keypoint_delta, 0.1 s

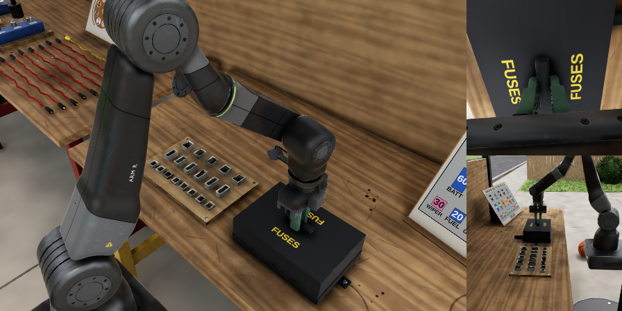R 141 700 607, 0 100 1, 70 -1 71, 15. Base. Camera 795, 0 64 77, 100 1 0

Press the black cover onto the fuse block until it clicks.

R500498500483500482518499518 B500500500
